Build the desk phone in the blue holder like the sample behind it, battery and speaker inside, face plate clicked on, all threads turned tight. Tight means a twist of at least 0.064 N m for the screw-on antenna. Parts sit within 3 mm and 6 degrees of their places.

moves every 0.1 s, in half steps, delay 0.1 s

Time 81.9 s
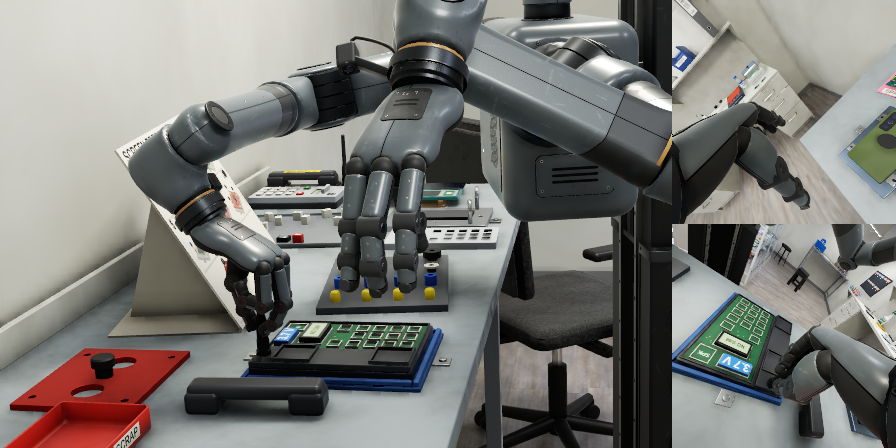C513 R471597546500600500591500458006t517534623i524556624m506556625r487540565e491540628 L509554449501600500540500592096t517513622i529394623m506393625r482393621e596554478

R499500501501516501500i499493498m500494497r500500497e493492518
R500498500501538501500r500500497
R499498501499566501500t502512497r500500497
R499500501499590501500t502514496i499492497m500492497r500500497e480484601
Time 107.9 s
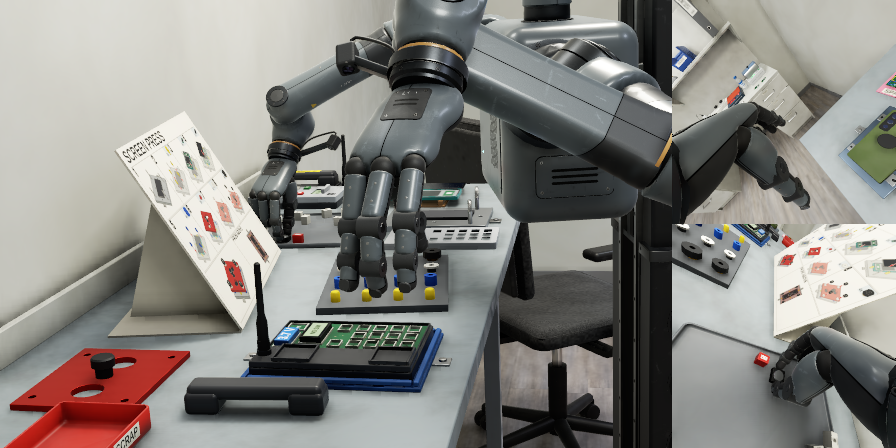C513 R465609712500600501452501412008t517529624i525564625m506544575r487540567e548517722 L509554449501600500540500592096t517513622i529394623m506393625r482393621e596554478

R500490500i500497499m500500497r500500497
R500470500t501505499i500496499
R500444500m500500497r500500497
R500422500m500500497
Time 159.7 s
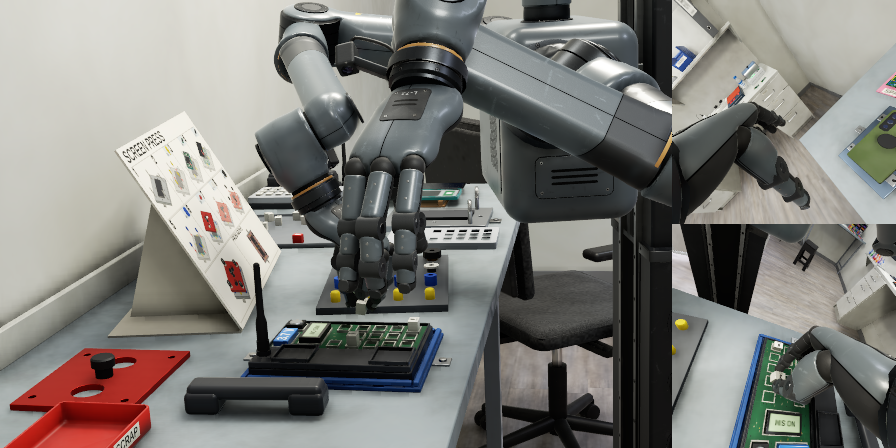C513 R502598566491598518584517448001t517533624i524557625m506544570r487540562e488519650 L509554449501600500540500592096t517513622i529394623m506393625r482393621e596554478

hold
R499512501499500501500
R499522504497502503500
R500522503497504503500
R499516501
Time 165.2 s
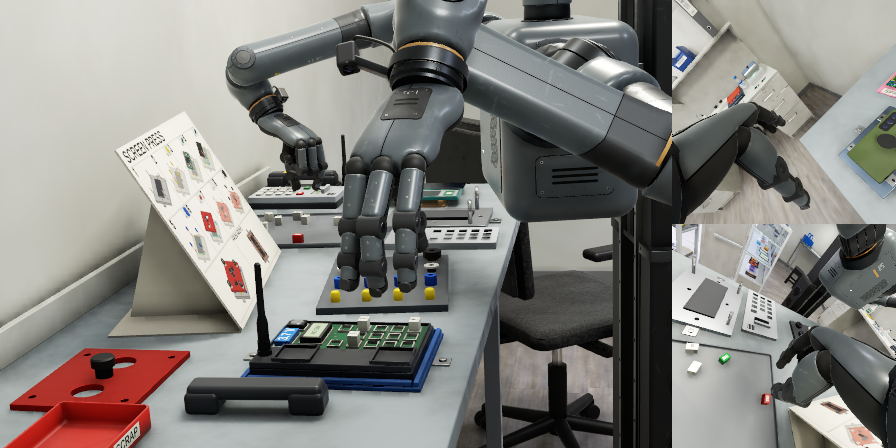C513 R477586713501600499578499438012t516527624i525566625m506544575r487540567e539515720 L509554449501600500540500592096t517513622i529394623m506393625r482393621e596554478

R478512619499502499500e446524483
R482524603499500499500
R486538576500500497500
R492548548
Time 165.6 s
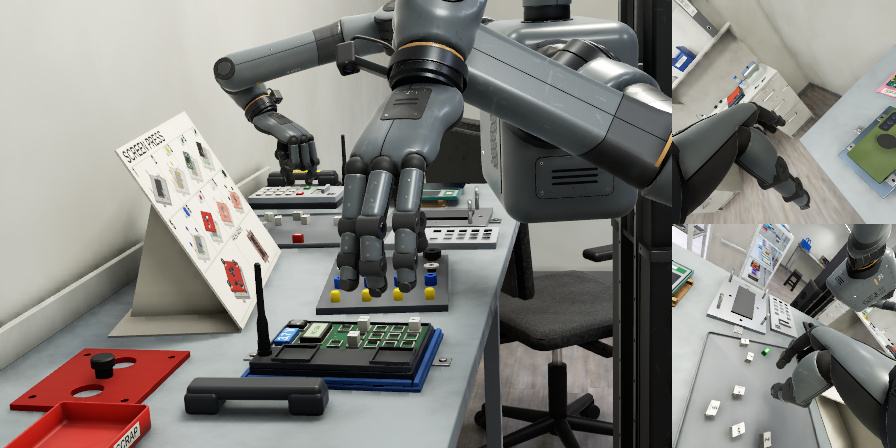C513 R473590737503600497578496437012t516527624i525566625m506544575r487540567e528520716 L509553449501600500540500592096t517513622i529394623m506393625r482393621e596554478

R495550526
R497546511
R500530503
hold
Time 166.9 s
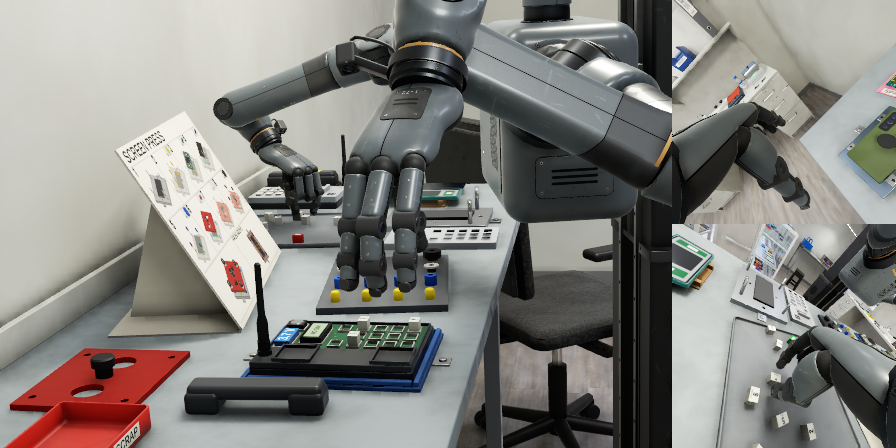C513 R474606744504600498578496437012t516527624i525566625m506544575r487540567e520532713 L509553449501600500540500592096t517513622i529394623m506393625r482393621e596554478

R500512500
hold
hold
Rt501504500i500498500
Rt500506500i499495500
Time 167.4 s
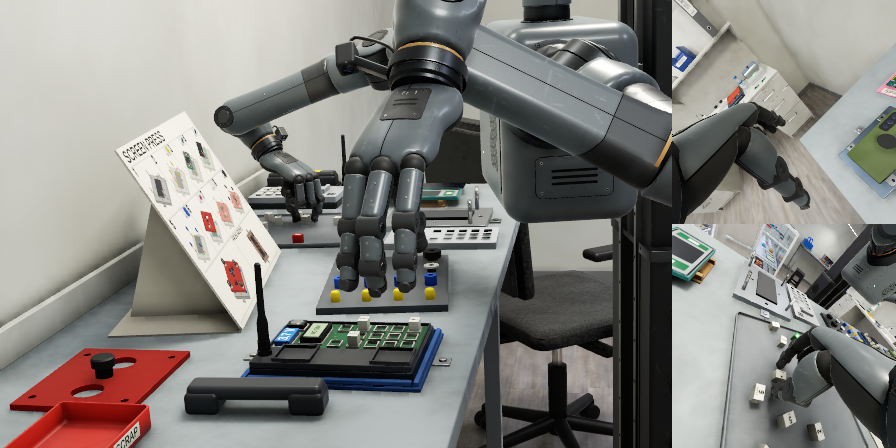C513 R474609744504600498578496437012t516527624i525566625m506544575r487540567e519534712 L509554449501600500540500592096t517513622i529394623m506393625r482393621e596554478

Rt500506500
Rt500506500i500495500
Rt500505500i499495500
Rt500505500i499495500
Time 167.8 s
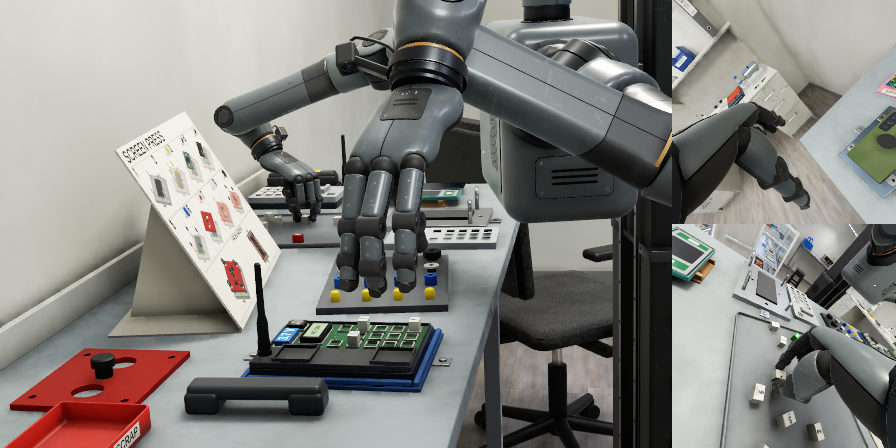C513 R474609744504600498578496437003t517533624i525561625m506544575r487540567e519534712 L509554449501600500540500592096t517513622i529394623m506393625r482393621e596554478

Rt500502499i500498499
Rt501504498i500496498m500500498r500500498
Rm500500497r500500497
Rt501507499i499494499
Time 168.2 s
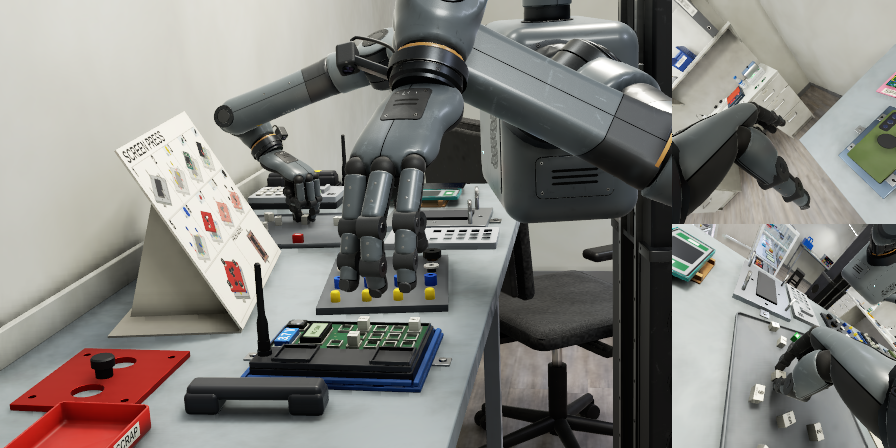C513 R474609744504600498578496437001t516534624i525560625m506544574r487540566e519534712 L509554449501600500540500592096t517513622i529394623m506393625r482393621e596554478

Rm500500497r500500497
hold
hold
R500480500
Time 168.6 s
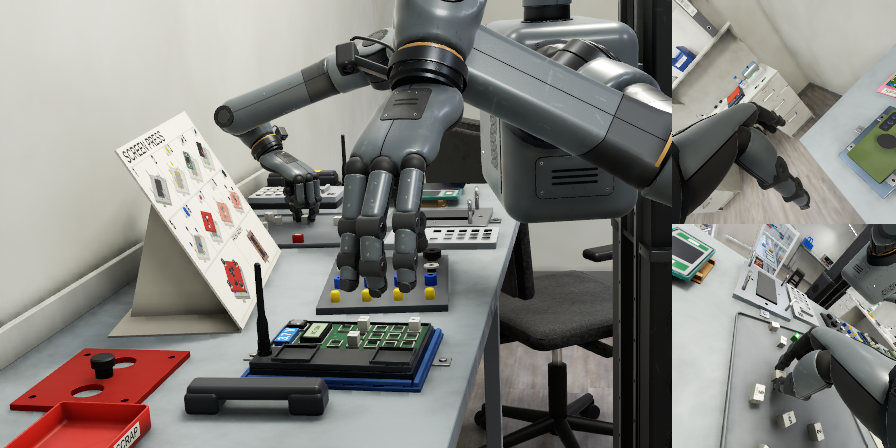C513 R474609744504600498578496437000t516535624i525559626m506544571r487541562e519534712 L509554449501600500540500592096t517513622i529394623m506393625r482393621e596554478

R500456500e509470506
R501430499m500500499r500501499
R501414490
R505414458501498501500
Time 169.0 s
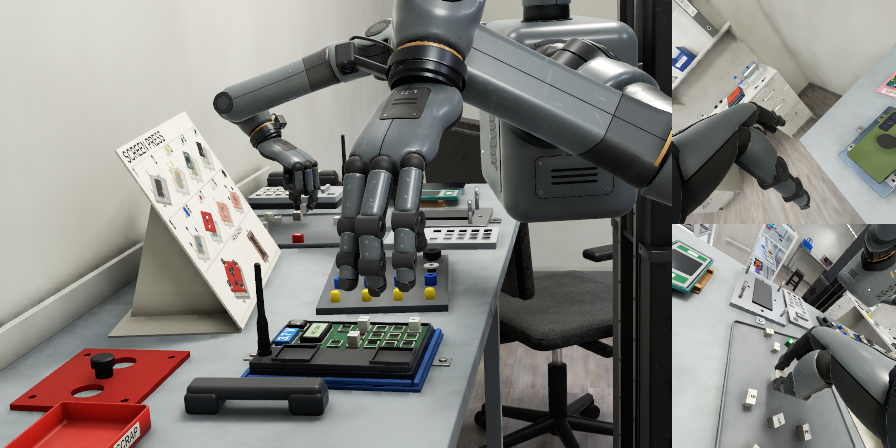C513 R474600744504600498578496437000t516535624i525559626m506544570r487541562e521528714 L509553449501600500540500592096t517513622i529394623m506393625r482393621e596554478

R509428419
R512456388501498501500
R515482371503498500500
R514498366503498500500e534474505
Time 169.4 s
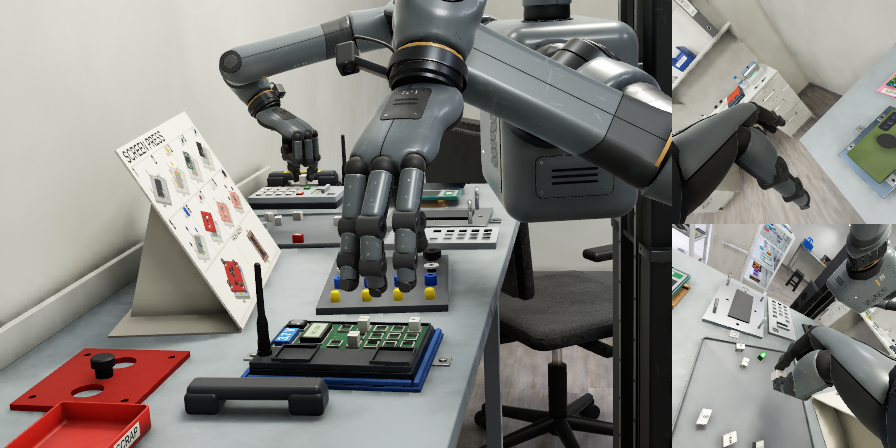C513 R476585729502600499579498438000t516535624i525559626m506544569r487541561e534517718 L509554449501600500540500592096t517513622i529394623m506393625r482393621e596554478

R514502363501498501500
R514502363503498503500
R516500364
R517500366501500501500
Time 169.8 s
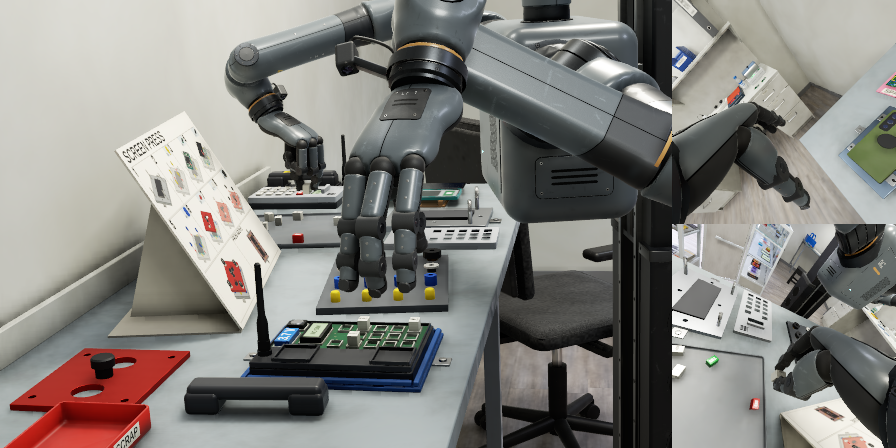C513 R479585700501600503580501440000t516535624i525559626m506544569r487541561e539513719 L509554449501600500540500592096t517513622i529394623m506393625r482393621e596554478

R516502364501498501500
R517502363503498503500e467494488
R519502364503498503500e459492482
R523502365501498501500e447498476
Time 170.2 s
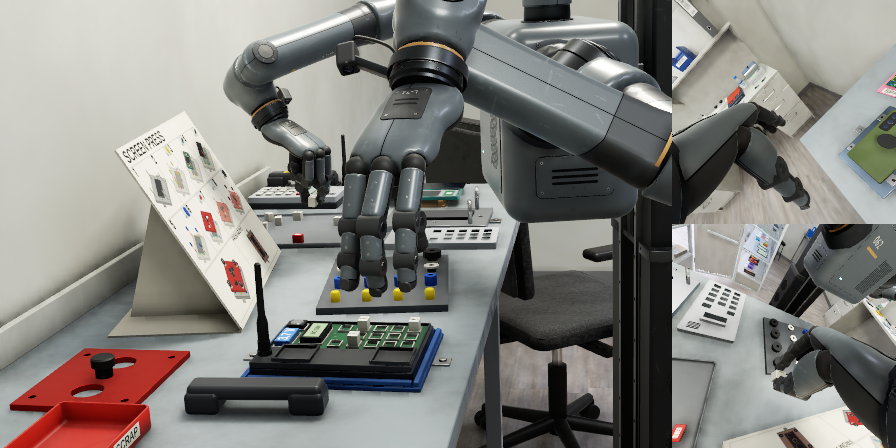C513 R482585672499600506581504441000t516535624i525559626m506544569r487541561e535512718 L509553449501600500540500592096t517513622i529394623m506393625r482393621e596554478

R526502365501498501500e445498474
R526500365501498501500e435496464
R527500367503498503500
R530502364503498503500
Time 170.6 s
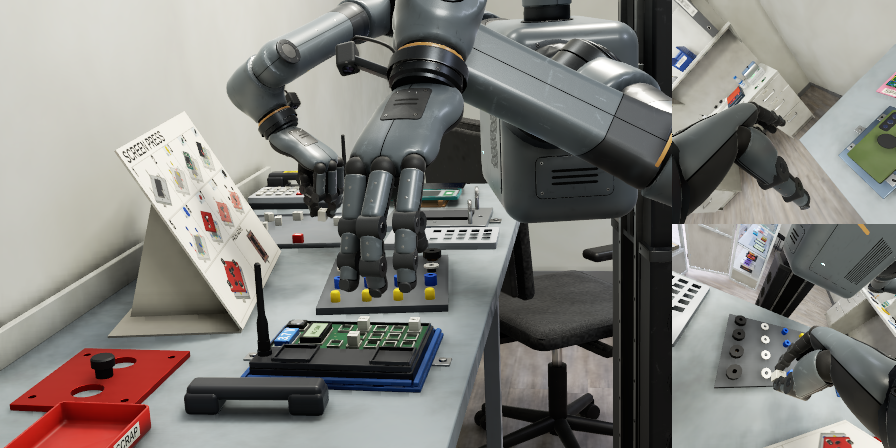C513 R488585643498600509581507442000t516535624i525559626m506544569r487541561e523511712 L509554449501600500540500592096t517513622i529394623m506393625r482393621e596554478

R530502367t503506498e423500436
R533502367500498503500e424498426
R534500368501498504500e427498414
R539500367503498503500e430498400
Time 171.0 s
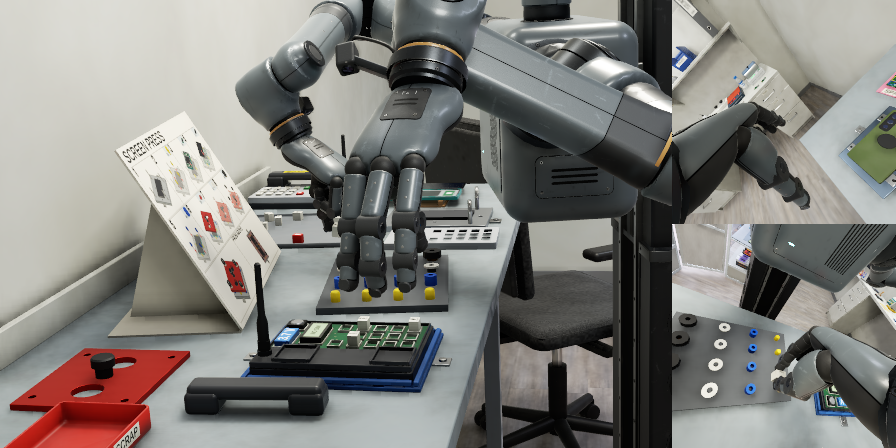C513 R494585615496599512582510444000t517535624i525559626m506544569r487541561e507511698 L509554449501600500540500592096t517513622i529394623m506393625r482393621e596554478

R539500367501498501500e438494392
R540502368501498501500e447498383
R540502368501498504500e458500377
R541502367501498504500e469504372
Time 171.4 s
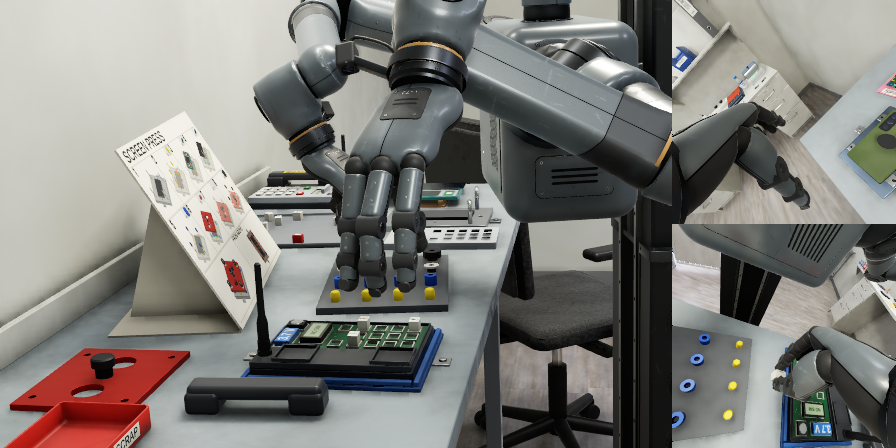C513 R503585588494599515583513446000t517535624i525559626m506544569r487541561e494510675 L509554449501600500540500592096t517513622i529394623m506393625r482393621e596554478

R540502368501498501500e482504367
R537512377501498501500e493510373
R534522388500498503500t501506499e503516385
R526534416e506522411
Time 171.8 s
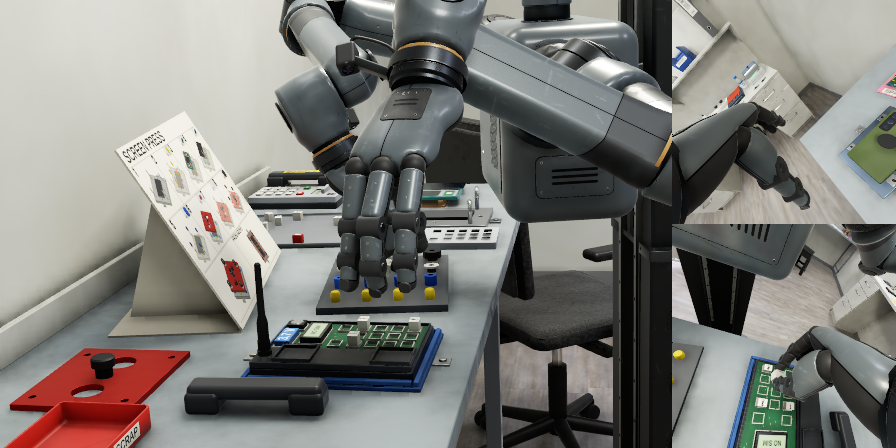C513 R511586561492598518584516448000t517535624i525559626m506544569r487541561e489511648 L509554449501600500540500592096t517513622i529394623m506393625r482393621e596554478

R517544446499500501500e505526441
R508550472e503526463
R506550489e500526480
R501532496e500514492
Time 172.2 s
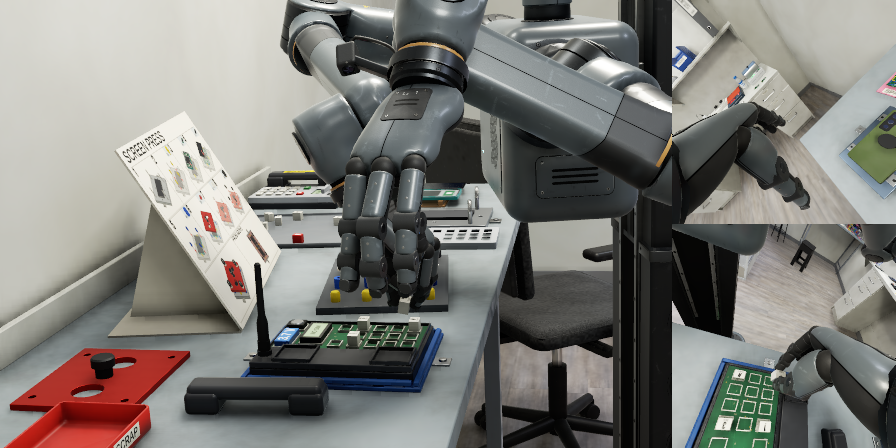C513 R515594548491598518584517448000t517535624i525559626m506544569r487541561e491516633 L509554449501600500540500592096t517513622i529394623m506393625r482393621e596554478

hold
hold
hold
hold
R499510504499502499500
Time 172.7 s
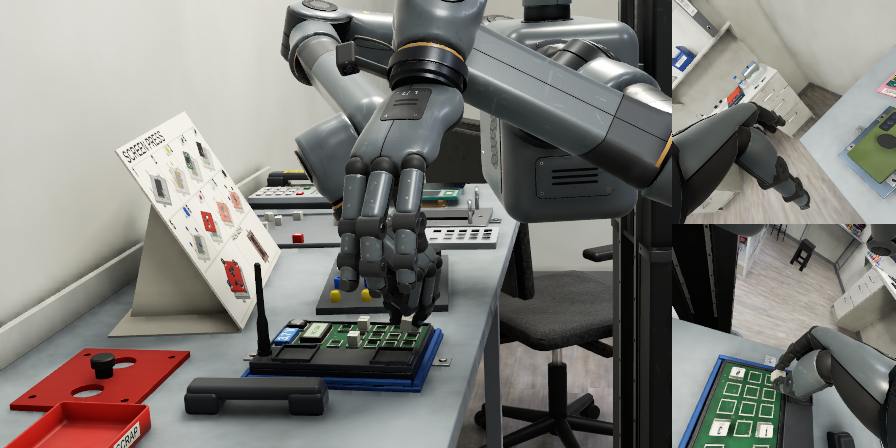C513 R515598548491598517584517448000t517535624i525559626m506544569r487541561e491517632 L509554449501600500540500592096t517513622i529394623m506393625r482393621e596554478

R497522506499504496500
R499522504
R499514499499502499500
R501510496
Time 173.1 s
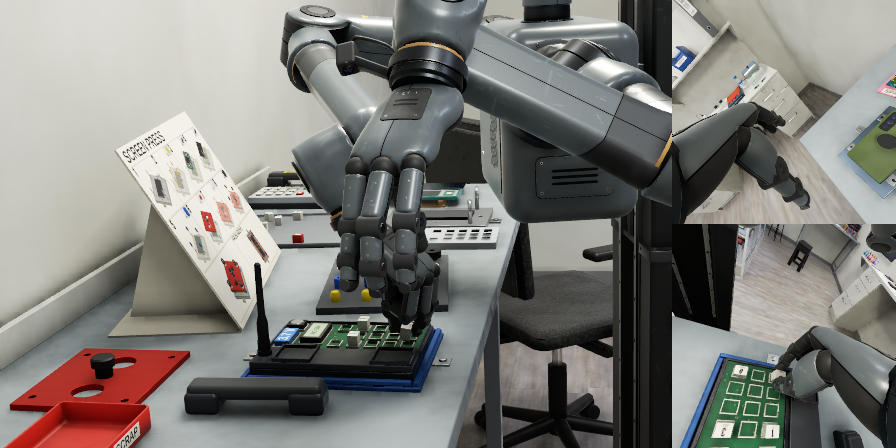C513 R515602548493598517583515446000t517535624i525559626m506544569r487541561e490520633 L509554449501600500540500592096t517513622i529394623m506393625r482393621e596554478

R503508497
R503506497
hold
R501502499
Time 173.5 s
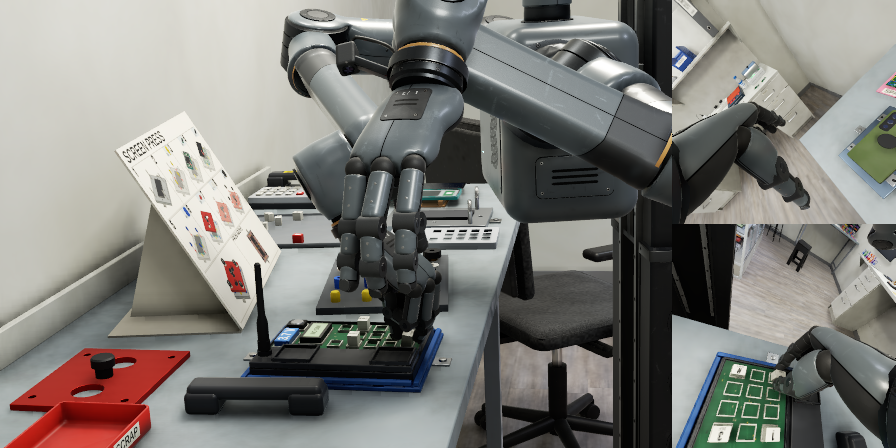C513 R515604547494598517583514446000t517535624i525559626m506544569r487541561e490521632 L509554449501600500540500592096t517513622i529394623m506393625r482393621e596554478

R503500497
hold
R501500499t501504498i500495498
Rt500502500i500499500
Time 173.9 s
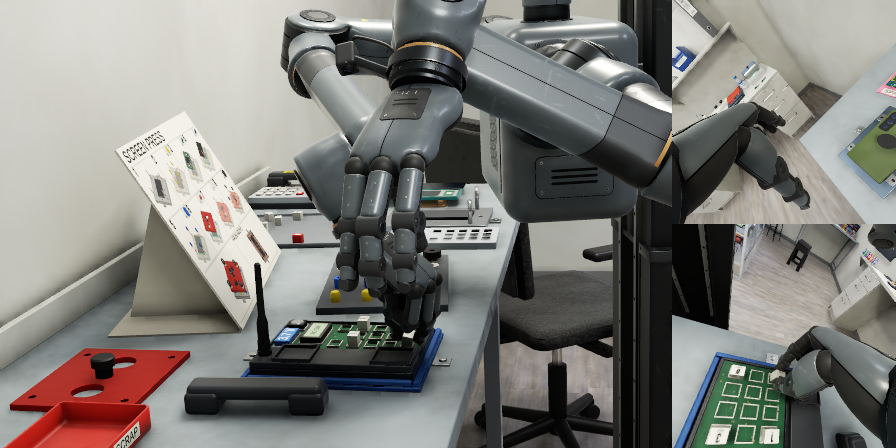C513 R516604547494598517583515446000t517535625i525559626m506544569r487541561e490521632 L509554449501600500540500592096t517513622i529394623m506393625r482393621e596554478

Rt500499500i500501500
Ri500502500
Rt500499500i500503500
Rt500498500i500503500
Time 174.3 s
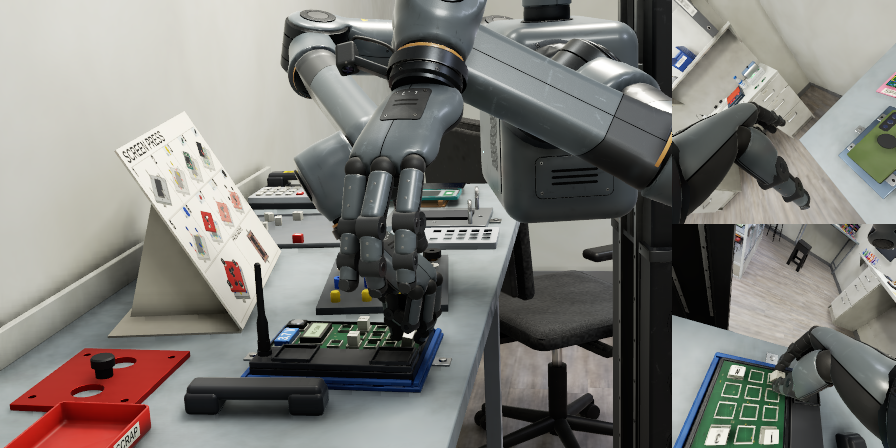C513 R516604547494598517583515446002t517533625i525560626m506544569r487541561e490521632 L509554449501600500540500592096t517513622i529394623m506393625r482393621e596554478

Rt500494500i500505500m500500501r500500501
Rt500494499m500500503r500499503
Rt500496499m500500504r500499504
Rt500499499i500500499m500500504r500499504
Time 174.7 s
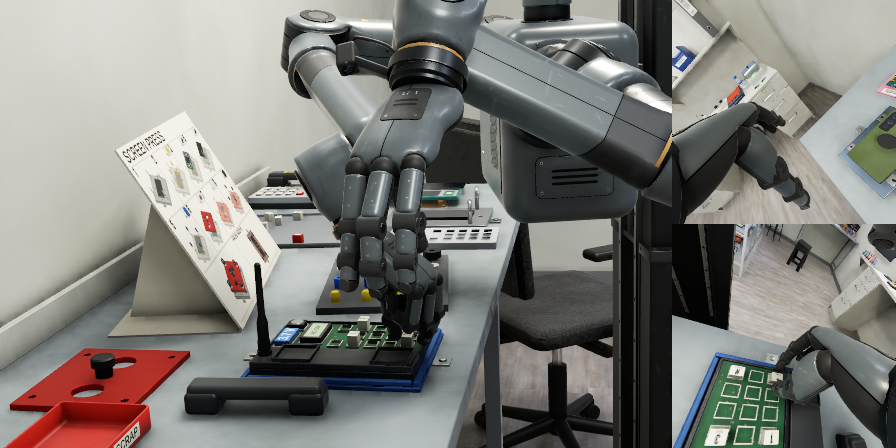C513 R516604547494598517583514446009t517529625i525565625m506544570r487541562e490521632 L509554449501600500540500592096t517513622i529394623m506393625r482393621e596554478

hold
hold
Rr500500501
hold
Rm500500501
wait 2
R501488499
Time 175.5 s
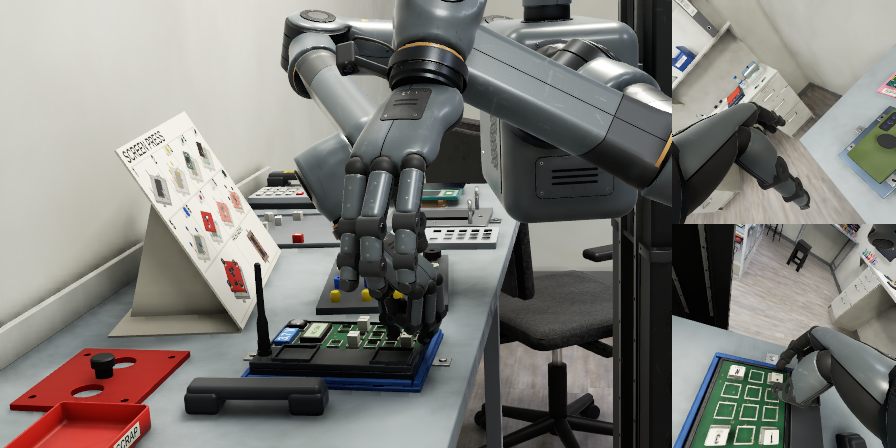C513 R516604547494598517583514446010t517528624i525565624m506543575r487540567e490521632 L509554449501600500540500592096t517513622i529394623m506393625r482393621e596554478

R503472497t500497500i500504500
R503448497e503472506
R501428499e504460510
R499402501e504454518
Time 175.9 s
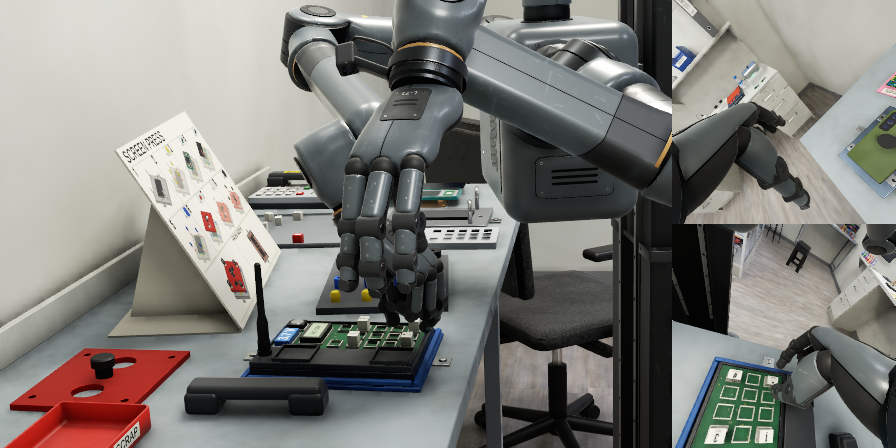C513 R516598546494598516583514446013t517526624i525567624m506544575r487540567e490518632 L509554449501600500540500592096t517513622i529394623m506393625r482393621e596554478

R493384510500504500500e504450530
R482388538500510500500e502452558
R471408570499516499500e502456592
R457446598497524497500e504470619
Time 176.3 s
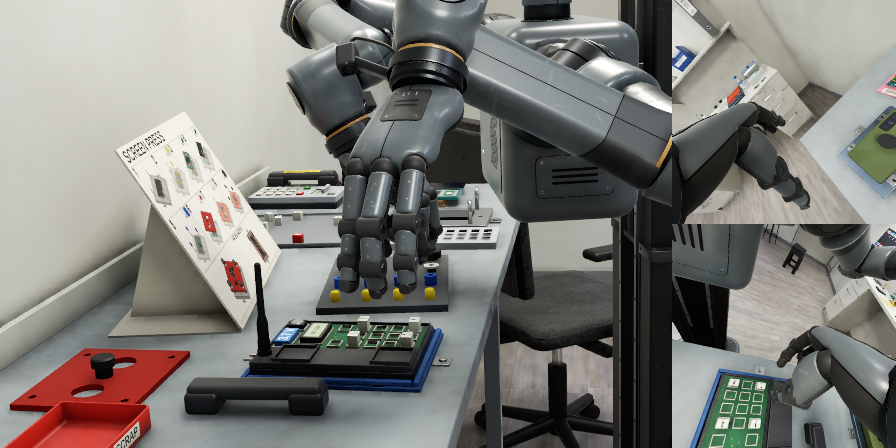C513 R514575550494598516581515443015t517525624i525568624m506544575r487540567e491508640 L509554449501600500540500592096t517513622i529394623m506393625r482393621e596554478

R449476615497528497500e511484637
R446496623497530497500e522496640
R447500622497530497500e536502637
R449502621499530499500e551502628
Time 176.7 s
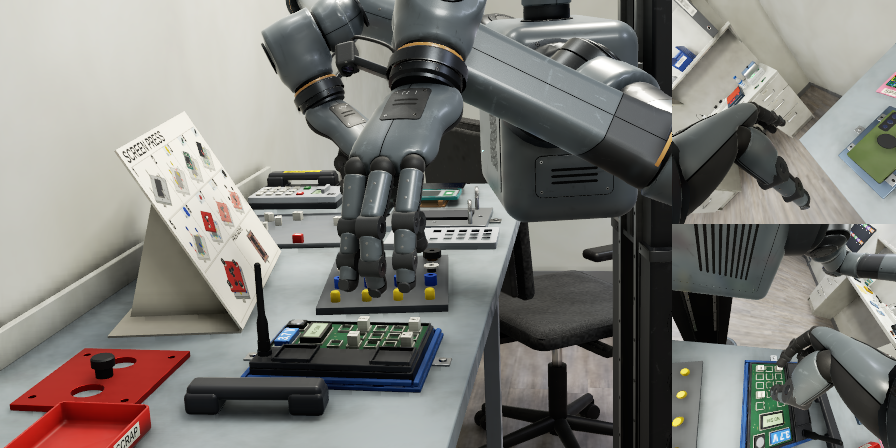C513 R504568573498599514569512428015t517525624i525568624m506544575r487540567e494503668 L509554449501600500540500592096t517513622i529394623m506393625r482393621e596554478

R447502622499530499500e560506618
R447502622499530499500e570510611
R449502623499530499500e579508600
R449502623499532499500
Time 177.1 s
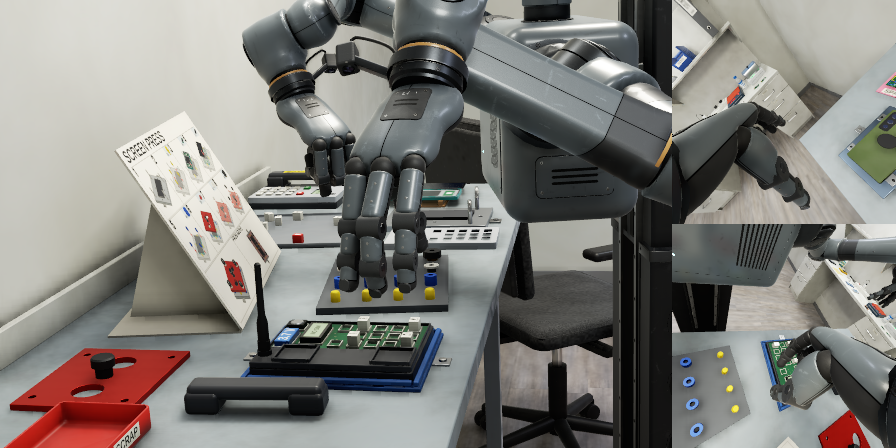C513 R493568598501599511551509415015t517525624i525568624m506544575r487540567e507505694 L509554449501600500540500592096t517513622i529394623m506393625r482393621e596554478

R449502621497530500500
R450502622497530500500
R451502623497530500500
R450502625497530500500e575502538
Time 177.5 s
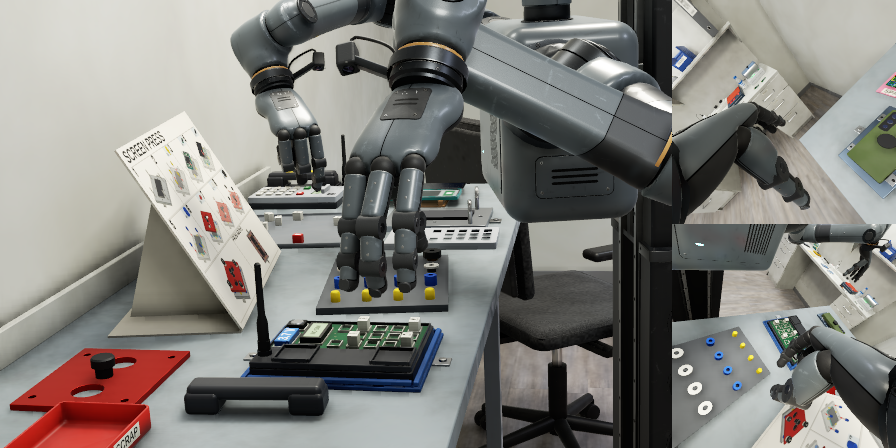C513 R482568624504600508531506405015t517525624i525568624m506544575r487540567e525507711 L509554449501600500540500592096t517513622i529394623m506393625r482393621e596554478

R451500623499530501500
R453498622499530501500
R454502623499530501500
R454502623499530501500
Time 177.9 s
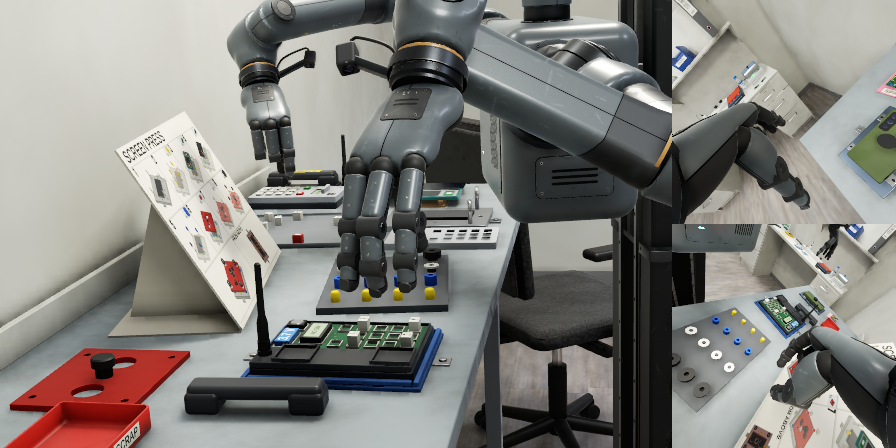C513 R472568651504600504508504400015t517525624i525568624m506544575r487540567e539509718 L509554449501600500540500592096t517513622i529394623m506393625r482393621e596554478

R454500623497530503500
R457500623497530503500
R457500623499532501500
R459500625500532503500
